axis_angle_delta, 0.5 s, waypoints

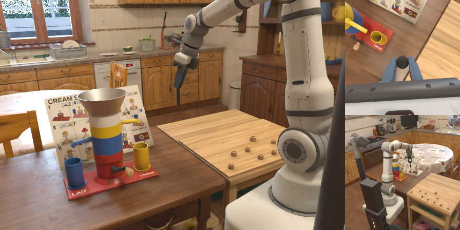R 566 15 334, 31 14 -94, 41 -91 0, 24. Base. Camera -256 676 582, 75 -57 -33, -61 -79 -3

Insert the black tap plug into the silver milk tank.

position: 3.9 17.3 9.2; rotation: 0.91 -0.11 0.39 0.3; gripper: 0.2
